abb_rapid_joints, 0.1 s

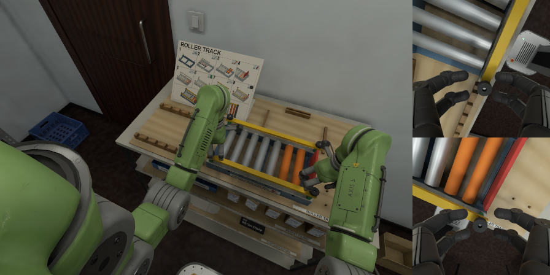R joints -1 -16 84 41 134 132 -165, 523 -182 1007, 8 4 -100, 47 -88 0, 39, tips 19 -27 130, 18 27 131, -18 27 130, -18 -27 131. L joints -1 -1 50 72 109 165 128, 517 173 1004, 3 -7 -100, -94 -35 0, 39, tips 18 28 130, 18 -27 131, -18 -27 130, -18 27 130. Torso joints 799. Base. Head 24 52. Camera 102 31 1639, 56 25 -79, 41 -91 0
T_ROB_R: MoveAbsJ [-0.6,-16.4,83.9,41.4,134.3,131.9,-165.1], vmax, fine, tool0;
T_ROB_R: g_MoveTo 38.6;
T_ROB_R: Set_thumb [18.5,-27.3,130.4];
T_ROB_R: Set_index [18.4,27.4,130.7];
T_ROB_R: Set_middle [-18.4,26.8,130.3];
T_ROB_R: Set_ring [-18.4,-26.8,130.7];
T_ROB_L: MoveAbsJ [-0.9,-1.4,49.7,72.1,109.2,165.1,128.3], vmax, fine, tool0;
T_ROB_L: g_MoveTo 38.6;
T_ROB_L: Set_thumb [18.0,27.5,130.2];
T_ROB_L: Set_index [18.4,-27.0,130.8];
T_ROB_L: Set_middle [-18.4,-26.8,130.3];
T_ROB_L: Set_ring [-18.4,26.8,130.4];
Set_torso [799.4];
Set_base [0.0,0.0,0.0];
Set_head [24.1,52.0];

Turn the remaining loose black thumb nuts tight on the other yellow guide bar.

T_ROB_R: MoveAbsJ [-0.4,-16.5,84.2,41.3,134.7,131.7,-166.8], vmax, fine, tool0;
T_ROB_R: g_MoveTo 39.0;
T_ROB_R: Set_thumb [18.5,-27.4,131.1];
T_ROB_R: Set_index [18.4,27.3,130.8];
T_ROB_R: Set_middle [-18.4,26.0,130.2];
T_ROB_R: Set_ring [-18.4,-27.1,130.8];
T_ROB_L: MoveAbsJ [-1.1,-1.7,47.7,75.4,109.1,165.2,140.0], vmax, fine, tool0;
T_ROB_L: g_MoveTo 38.8;
T_ROB_L: Set_index [18.4,-26.9,130.9];
T_ROB_L: Set_middle [-18.4,-26.9,130.3];
T_ROB_L: Set_ring [-18.4,26.5,130.7];
Set_base [0.1,0.0,0.0];
